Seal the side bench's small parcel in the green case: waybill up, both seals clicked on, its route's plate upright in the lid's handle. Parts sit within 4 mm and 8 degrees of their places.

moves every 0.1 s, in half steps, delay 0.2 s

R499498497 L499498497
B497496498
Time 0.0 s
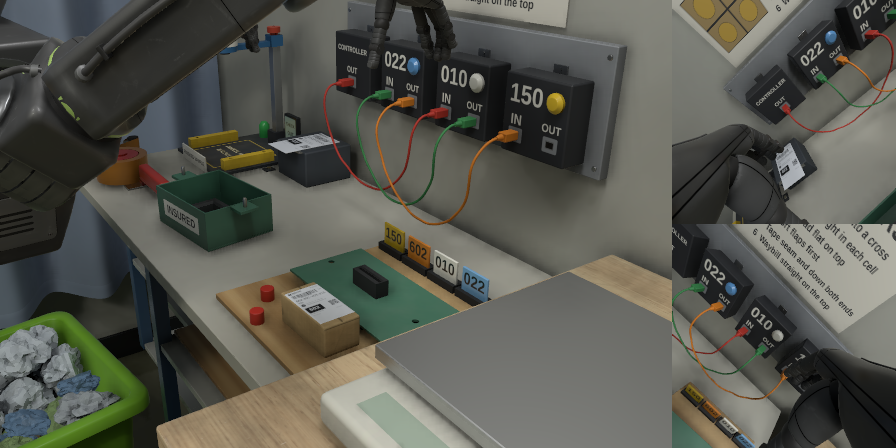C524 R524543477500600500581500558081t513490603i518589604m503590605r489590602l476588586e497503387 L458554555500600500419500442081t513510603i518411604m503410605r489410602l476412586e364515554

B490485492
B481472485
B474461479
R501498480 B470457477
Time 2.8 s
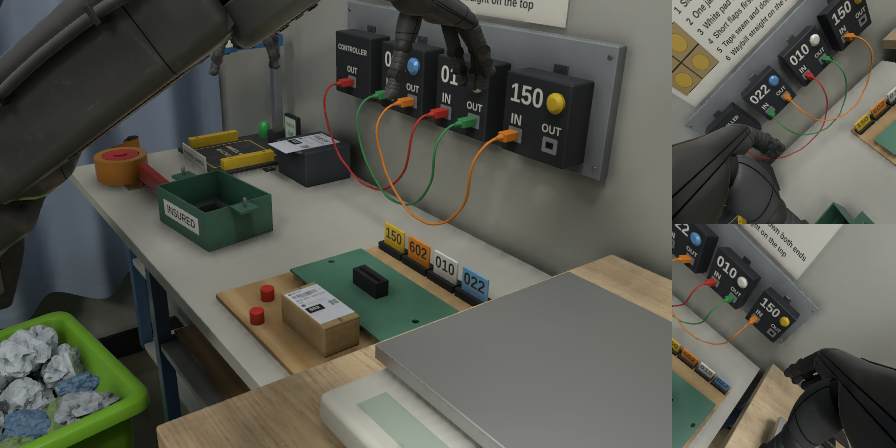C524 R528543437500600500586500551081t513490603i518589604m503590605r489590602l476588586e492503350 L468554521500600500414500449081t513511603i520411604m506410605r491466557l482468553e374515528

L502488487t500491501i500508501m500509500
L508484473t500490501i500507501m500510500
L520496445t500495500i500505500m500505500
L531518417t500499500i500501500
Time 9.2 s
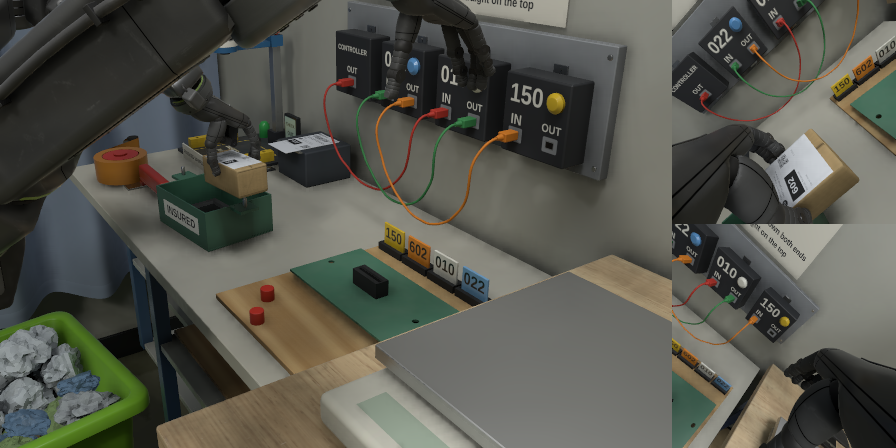C524 R528543437500600500586500551081t513490603i518589604m503590605r489590602l476588586e492503350 L460591518500600499422500438048t513490604i520429605m506429605r491465547l482465543e370532533

L447532592
L463542564
L479540534
L491524514
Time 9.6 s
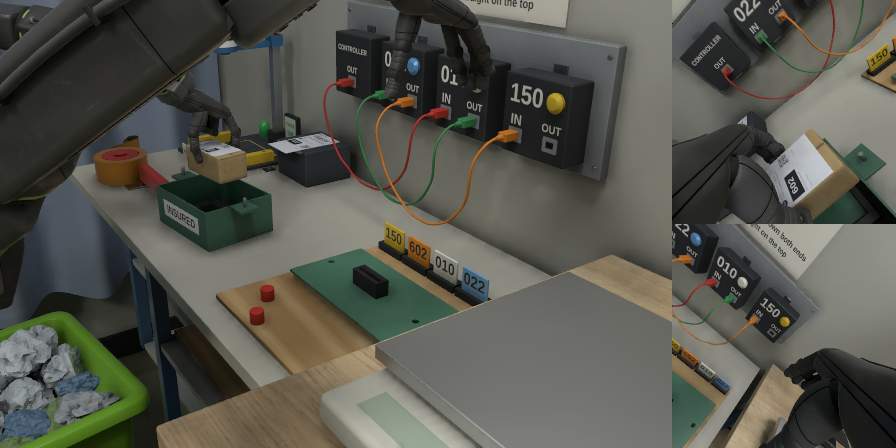C524 R527543437500600500586500551081t513490603i518589604m503590605r489590602l476588586e492503350 L450594536500600499422500437048t513490604i520429605m506429605r491465547l482465543e356541532

hold
hold
hold
hold
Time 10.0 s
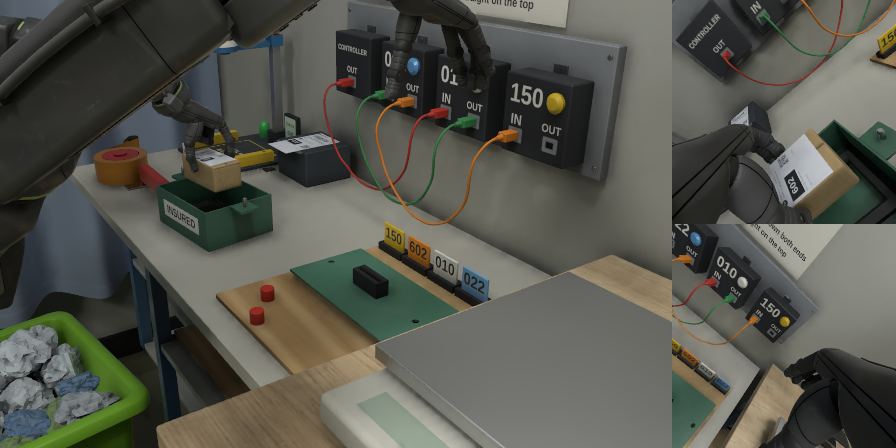C524 R528543437500600500586500551081t513490603i518589604m503590605r489590602l476588586e492503350 L449599539500600500422500437048t513490604i520429605m506429605r491465547l482465543e355542532

hold
L501498494
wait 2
L500496496
hold
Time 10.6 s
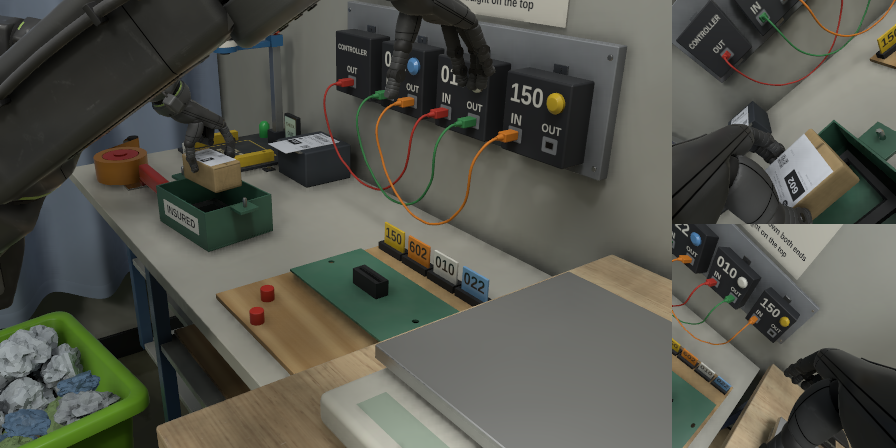C524 R528543437500600500586500551081t513490603i518589604m503590605r489590602l476588586e492503350 L449599539500600500423500437048t513490604i520429605m506429605r491465547l482465543e356542532

L499496497
hold
L499508497
L497530496499500502500
L497554496501500503500
L497572496500500504500
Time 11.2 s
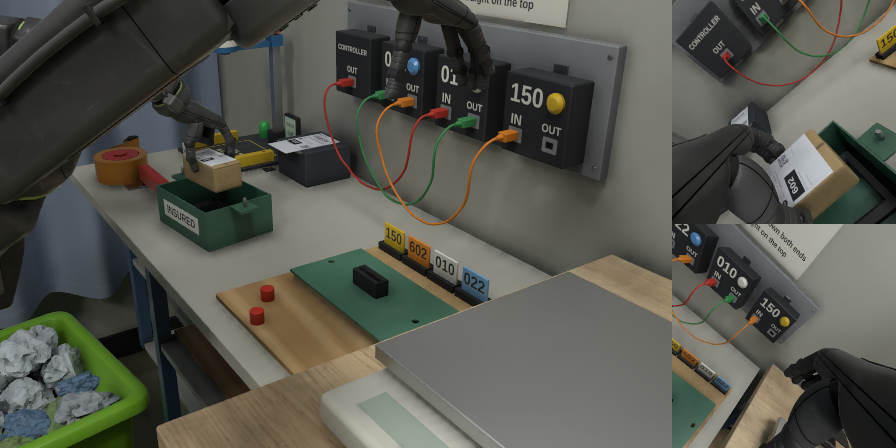C524 R528543437500600500586500551081t513490603i518589604m503590605r489590602l476588586e492503350 L449599539500600500422500437048t513490604i520429605m506429605r491465547l482465543e356542532

L497574496e521520508
L497564496
L497550496
L499538497
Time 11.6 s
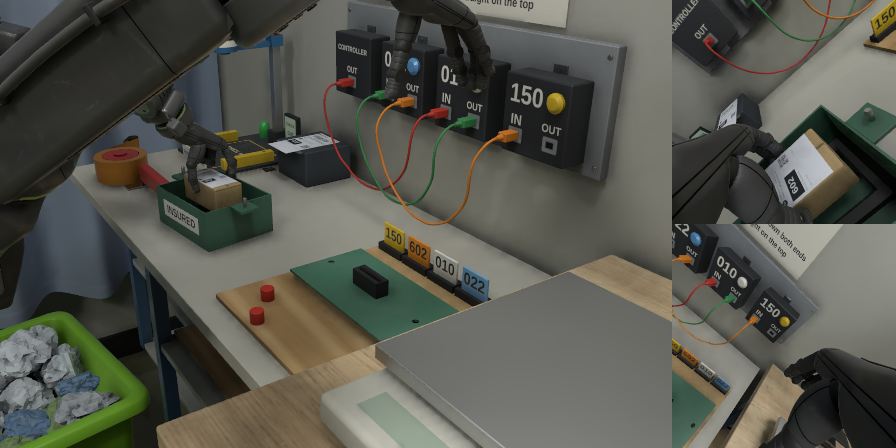C524 R528543437500600500586500551081t513490603i518589604m503590605r489590602l476588586e492503350 L448611538498600500423498437048t513490604i520429605m506429605r491465547l482465543e359545533

L498528499
L499516497
Lt500482498r500499500
hold
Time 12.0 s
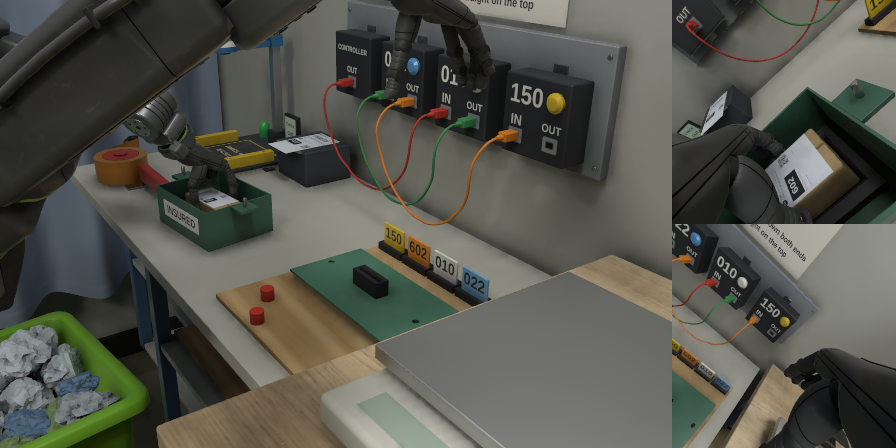C524 R528543437500600500586500551081t513490603i518589604m503590605r489590602l476588586e492503350 L448618538498600500423498437048t513490604i520429605m506429605r491465547l482465543e361546533

L498498499
hold
Lt500484498i499506500m500507499
L498500499t500494500i500502500m500503500
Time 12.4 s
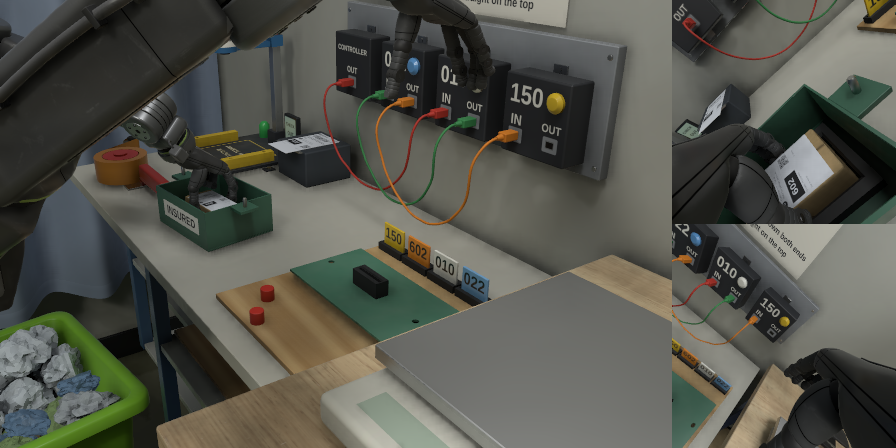C524 R528543437500600500586500551081t513490603i518589604m503590605r489590602l476588586e492503350 L448619538498600500422498437048t512491605i520430605m506430605r491464547l482465543e361546533

Lt500501500i500499500m500499500
L499502497t500501500i500499500m500499500
Lt500501500i500498500m500498500
Lt500502500i500498500m500498500
Lt500506500i500495500m500495500r500500501l500500501
Ll500502502
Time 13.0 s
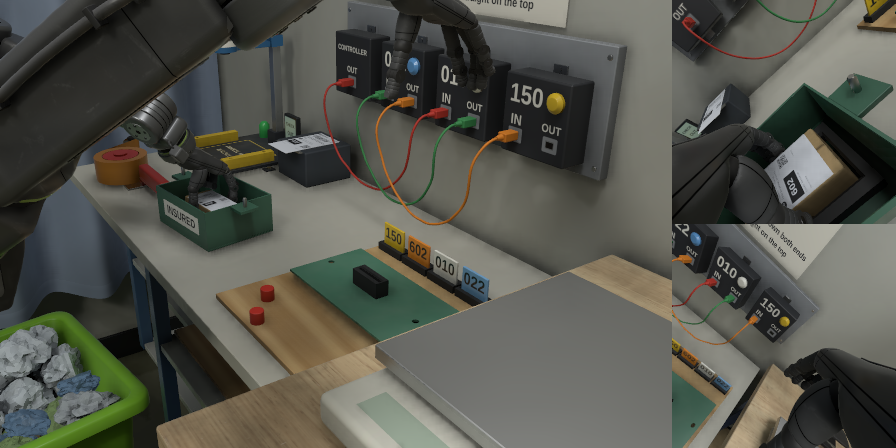C524 R528543437500600500586500551081t513490603i518589604m503590605r489590602l476588586e492503350 L448619538498600500423498437054t512493605i520427605m506427605r491464547l482465543e361546533

Lr500502505l501503503
L498486499r500501504l500501503
L498462499r500500502l500500502
L502438496t500496500i500506500m500505500r500501504l501500504
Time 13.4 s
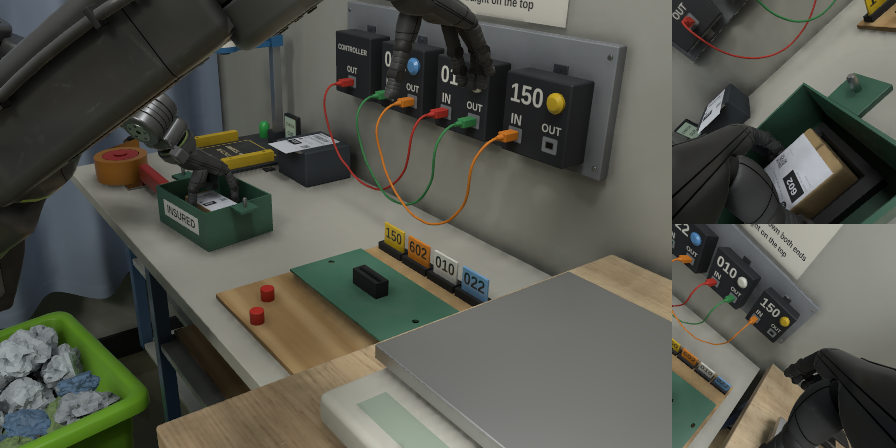C524 R528543437500600500586500551081t513490603i518589604m503590605r489590602l476588586e492503350 L448619538498600500423498437063t512499605i520423605m506423605r491466551l482467546e361546533

L506424492t500490500i500511500m500511500
L520426476t500489500i500512500m500512500
L542434454t500489500i500505500m500507500r500500501l500500501
L566446432500502500500t500497500i500505500m500505500
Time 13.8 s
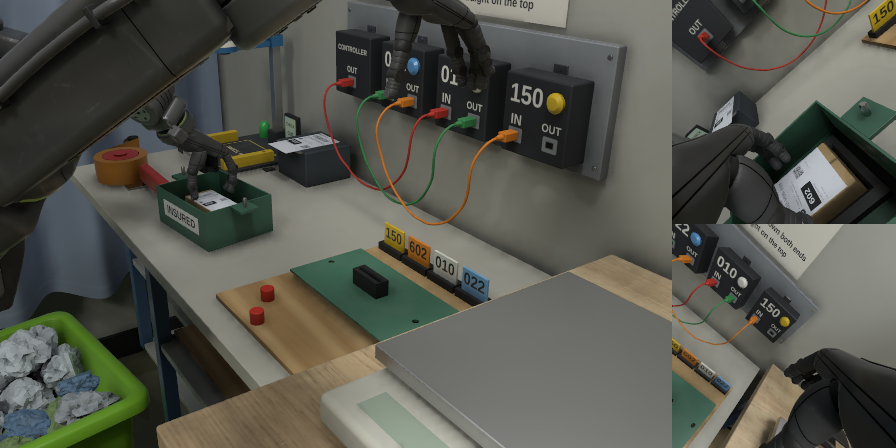C524 R527543437500600500586500551081t513490603i518589604m503590605r489590602l476588586e492503350 L449608537498600500423498437045t512491605i520433605m506432605r491467555l482467550e359544533

L583458415500504500500t500497500e605464512
L590470405501506498500t500499500i500501500m500501500e618466508
L591480402501506498500t501492499i500503500m499504499r500500499l500500499e626470500
L592488400501508498500t500499500i500501500m500501500r500499500l501500500e631474490
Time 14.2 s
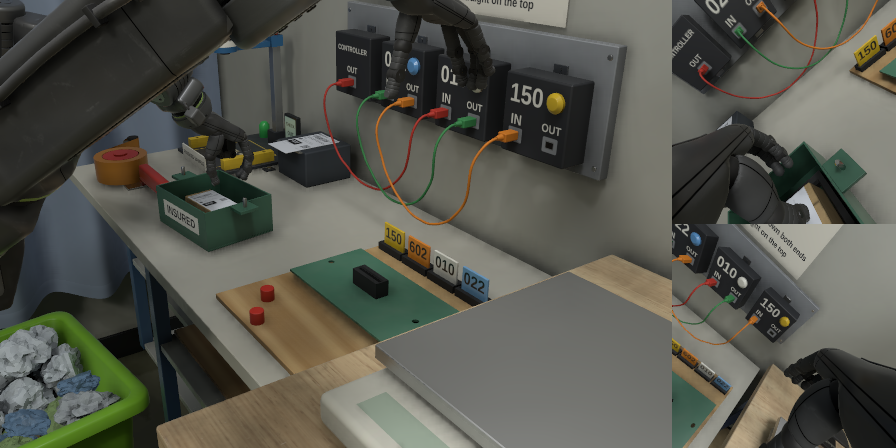C524 R528543437500600500586500551081t513490603i518589604m503590605r489590602l476588586e492503350 L462600525498600500422498438036t512486605i520437605m506437605r491466555l482467550e374539535

L594492401499508497500t500499500r500500501e631478481
L594494401499508497500t500502500r500500501l500500501
L594498401499508497500
L593502403499508497500
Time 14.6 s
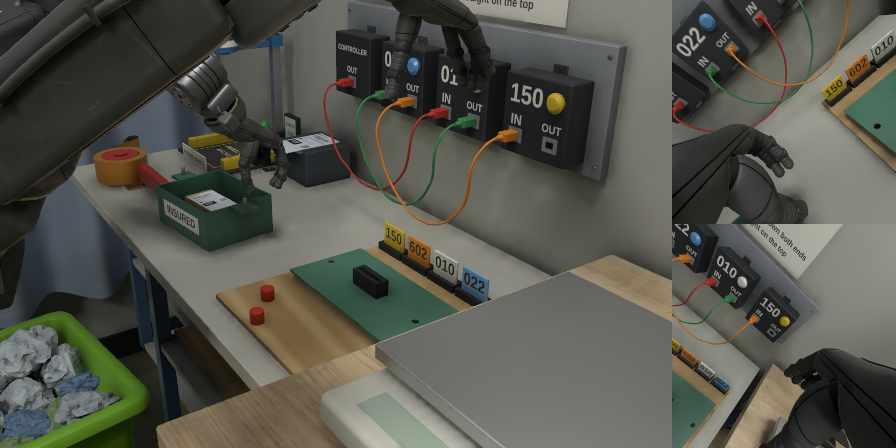C524 R528543437500600500586500551081t513490603i518589604m503590605r489590602l476588586e492503350 L478598508498600500419499441032t513483605i520438605m506438605r492466556l482467550e396535532

L593506403499508497500e620504449
L593510403499506497500e618506439
L591516402499506497500e612510432
L590522404e606520427
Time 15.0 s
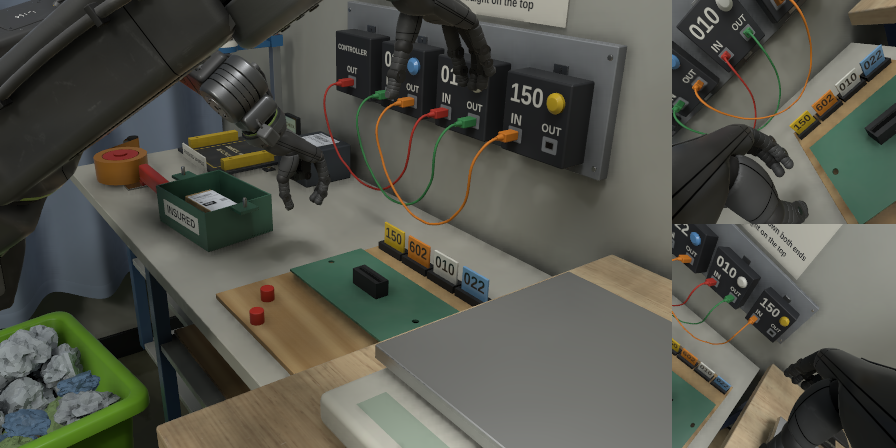C524 R528543437500600500586500551081t513490603i518589604m503590605r489590602l476588586e492503350 L494599491499600500416499445033t513484604i520438605m506438605r492466556l482467550e416535524

L589532407e601528420
L576540419
L558548439
L536542462
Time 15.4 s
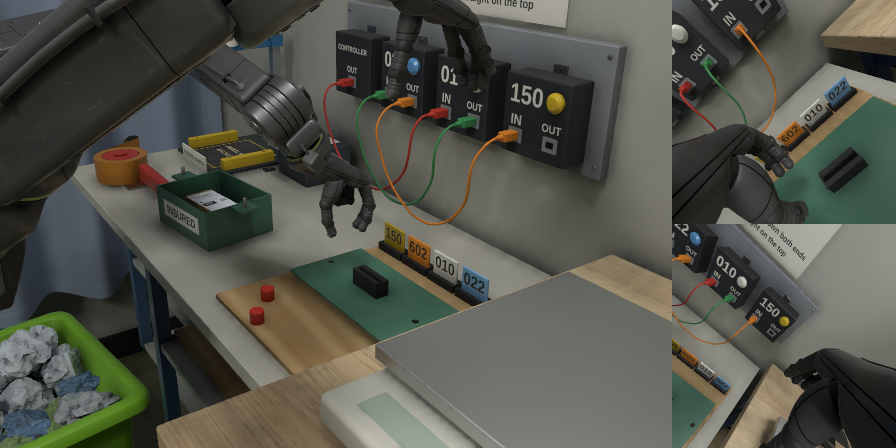C524 R528543437500600500586500551081t513490603i518589604m503590605r489590602l476588586e492503350 L509604475499600500416499446033t513484604i520438605m506438605r492466556l482467551e433539510

L517528484
hold
L497502501501500498500
hold
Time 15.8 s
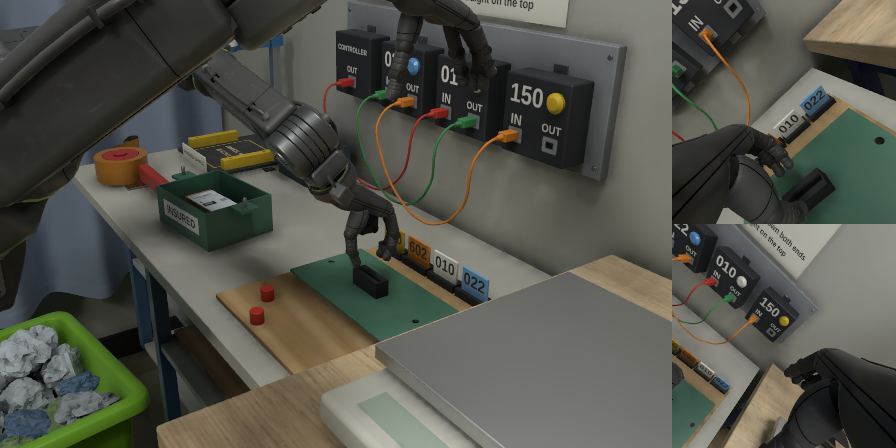C524 R528543437500600500586500551081t513490603i518589604m503590605r489590602l476588586e492503350 L514610470499600500416499446033t513484604i520438605m506438605r492466556l482467551e438543505

hold
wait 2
L496498503
L496500505
hold
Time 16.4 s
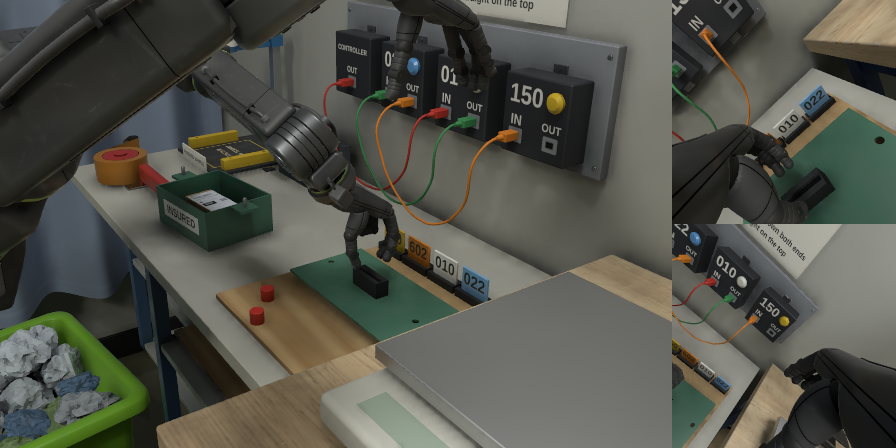C524 R528543437500600500586500551081t513490603i518589604m503590605r489590602l476588586e492503350 L514610470500600500416500446033t513484604i520438605m506438605r492466556l482467551e438543505

L496500503
hold
hold
L497514501
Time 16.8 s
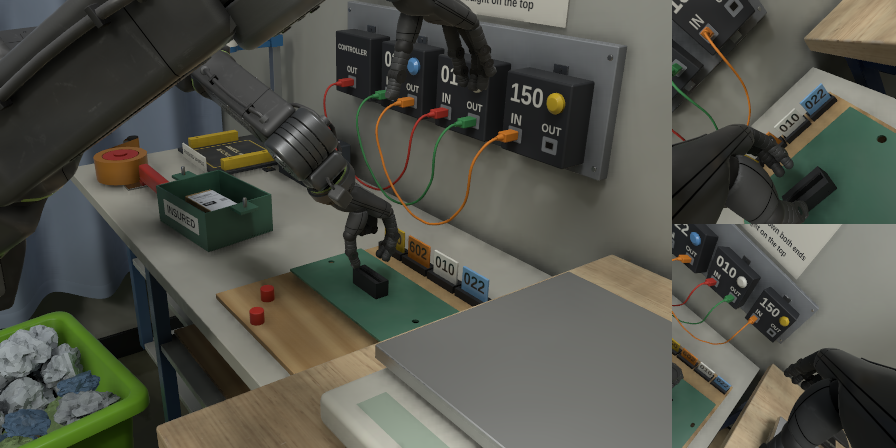C524 R528543437500600500586500551081t513490603i518589604m503590605r489590602l476588586e492503350 L514610471500600500416500446033t513484604i520438605m506438605r492466556l482467551e438543505

L498532499500502500500
L498544499
L498546499t500497500i500503500m500503500
L497532501t500492500i500508500m500508500
L497518501m500507500
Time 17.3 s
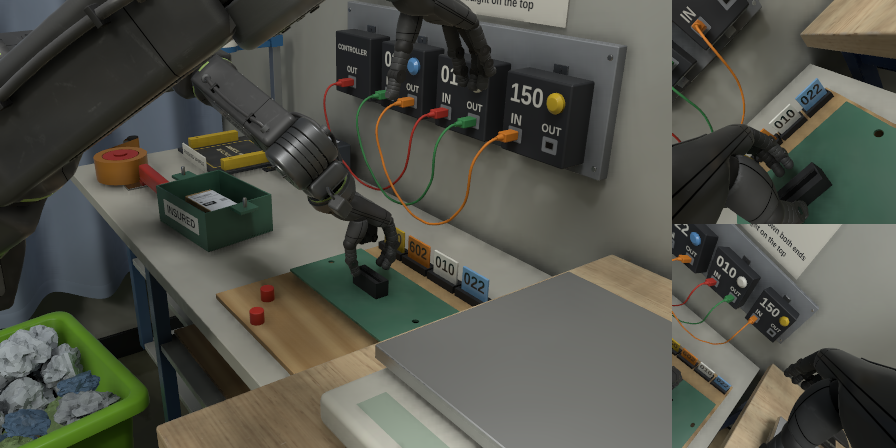C524 R528543437500600500586500551081t513490603i518589604m503590605r489590602l476588586e492503350 L514616471500600500415500447033t513484604i520438605m506438605r492466556l482467551e439547505

Lt500494499i499503499m500503499r500500499l500500499
Lt501488497i499505499m499505498r500500497l501500498
Lt502481493i499508497m499508496
Lt502482494i499509497r500500497l501500498
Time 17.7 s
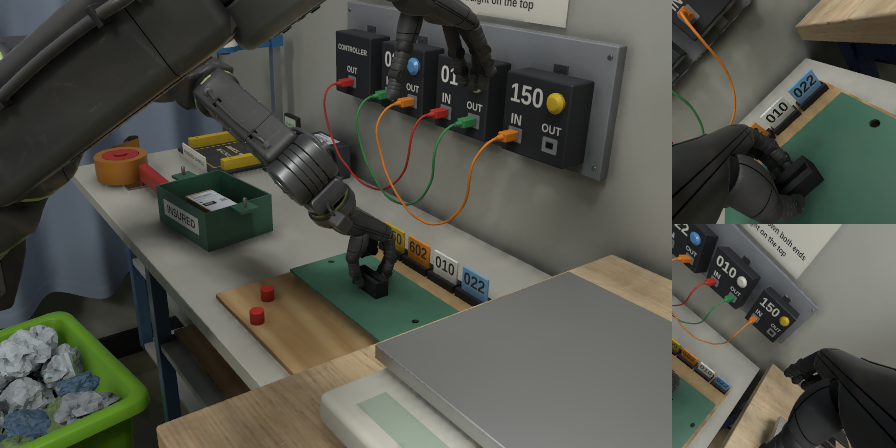C524 R528543437500600500586500551081t513490603i518589604m503590605r489590602l476588586e492503350 L514619471500600500415500447019t513476604i520445605m506445605r492466555l482467550e439549505

Li499510497m500509497l501500498
L498498499r500500498
Lr500500498l500500498
Lr500500498l500500498
L497498496
Lt501482494r500500498l500500498
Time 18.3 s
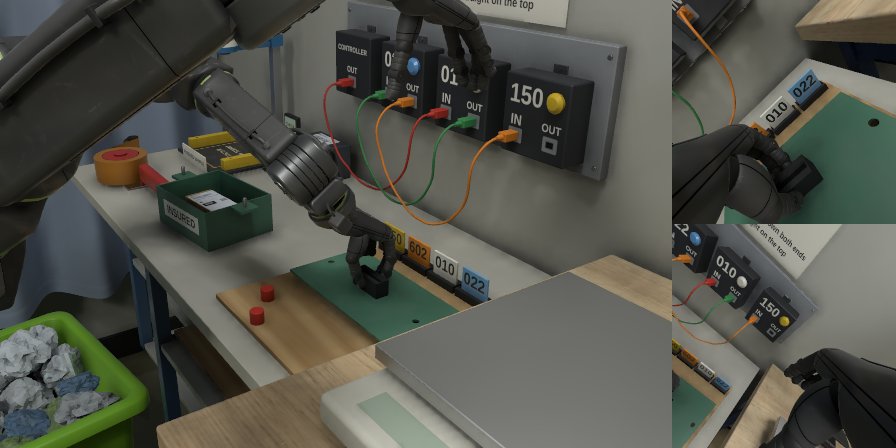C524 R528543437500600500586500551081t513490603i518589604m503590605r489590602l476588586e492503350 L514619471500600500415500447016t513475604i520446605m506446605r492466551l482467546e439549505

hold
hold
hold
L490476506r500499499l500499499e496482509
L481454517e484464519
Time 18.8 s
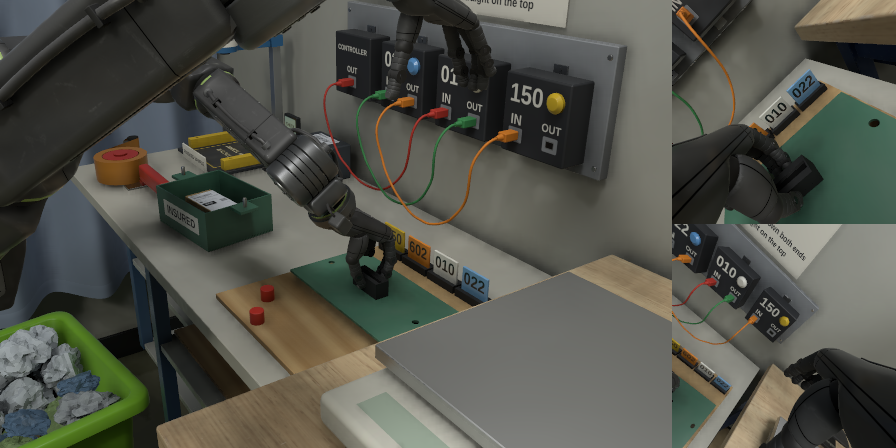C524 R528543437500600500586500551081t513490603i518589604m503590605r489590602l476588586e492503350 L514619470500600500415500447016t513475604i520446605m506446605r492467549l482467544e439549504

L460432543
L437422563
L419424581500498500500r500499499l500499500
L411432588500496500500e404456576
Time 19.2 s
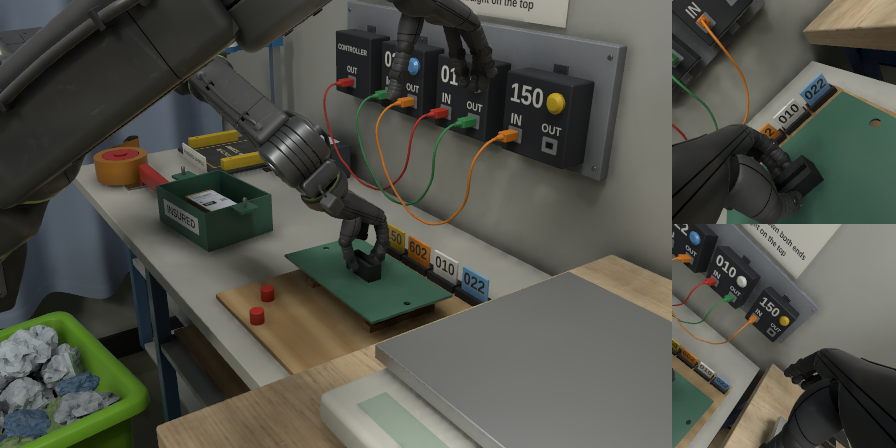C524 R528543437500600500586500551081t513490603i518589604m503590605r489590602l476588586e492503350 L509611476500600500415500447016t512474604i520446605m506446605r492466548l482466543e433542511

L407442593500494500500e398462569
L406448595500492500500e389468565
L403454596500492500500e384478558
L403458596499492502500e378486550
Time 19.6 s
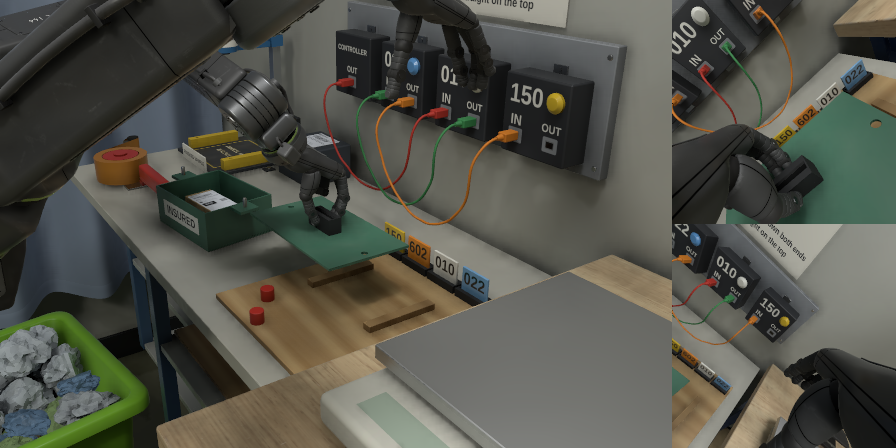C524 R528543437500600500586500551081t513490603i518589604m503590605r489590602l476588586e492503350 L494600491501600500417501445016t512474604i520446605m506445605r492465547l482465543e416535524

L402464597501492503500e373494543
L402466599502490501500e371498534
L400472598502490501500e368508526
L400476598500492500500e366514516
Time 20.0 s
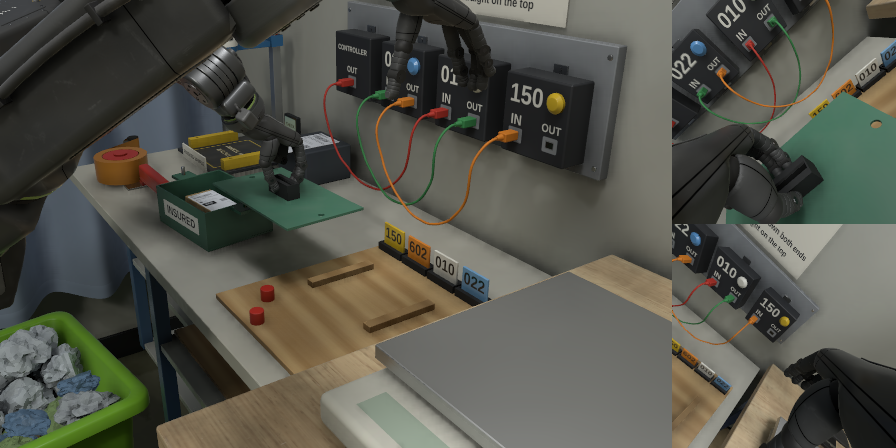C524 R528543437500600500586500551081t513490603i518589604m503590605r489590602l476588586e492503350 L478594508501600500419500441016t512474604i520446605m506445605r492465547l482465543e395534532

L400484598499494502500e366522507
L400492598499494502500e368526497
L403506596
L412522587
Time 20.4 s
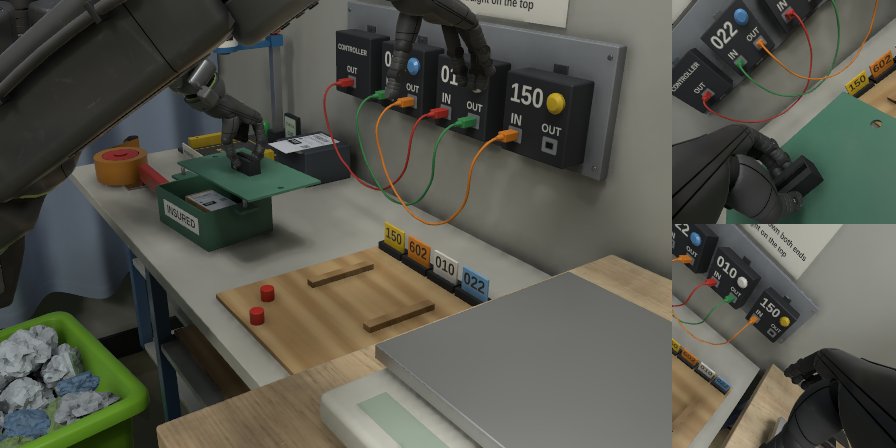C524 R528543437500600500586500551081t513490603i518589604m503590605r489590602l476588586e492503350 L462592525500600500422500438016t512474604i520446605m506446605r492465547l482465543e371537534

L434536564
L456544541
L478534518
hold
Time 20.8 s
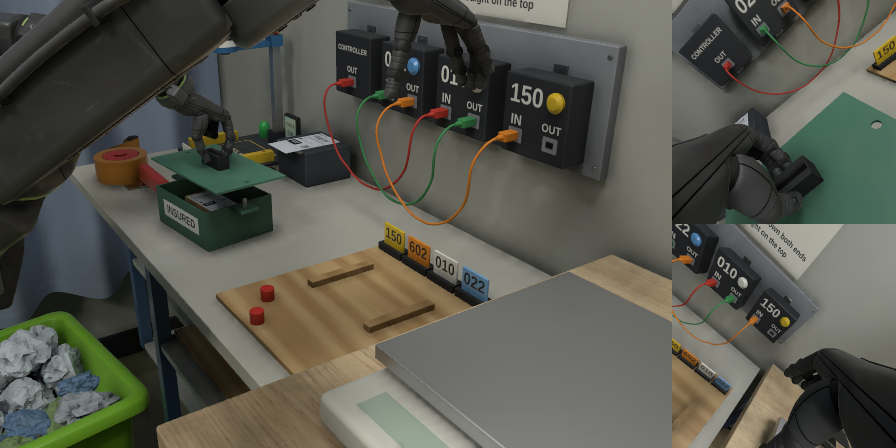C524 R527543437500600500586500551081t513490603i518589604m503590605r489590602l476588586e492503350 L450597538500600499422500437016t512474604i520446605m506445605r492465547l482465543e356543532

hold
hold
L499496497
hold
hold
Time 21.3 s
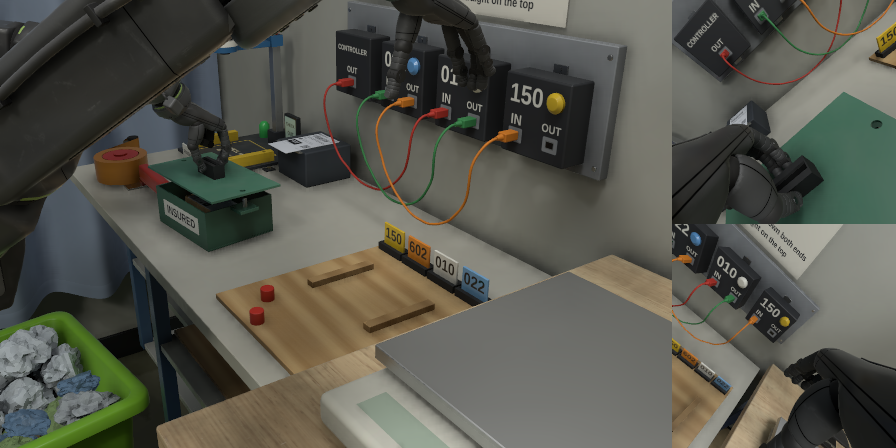C524 R528543437500600500586500551081t513490603i518589604m503590605r489590602l476588586e492503350 L449600539500600500423500437016t512474604i520446605m506445605r492465547l482465543e355544532

hold
L502496496
hold
hold
hold
